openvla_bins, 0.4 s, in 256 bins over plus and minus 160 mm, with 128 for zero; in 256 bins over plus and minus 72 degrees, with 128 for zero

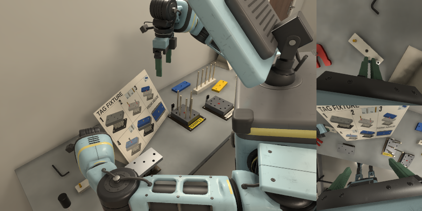R 23 -154 799, 3 79 61, 32 -58 74, 110. L -264 273 848, -13 77 63, 28 -58 77, 9. Base. Camera 787, -3 -79 -61

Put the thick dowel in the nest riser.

128 128 128 128 128 128 255 188 93 127 128 128 128 0 128 128 128
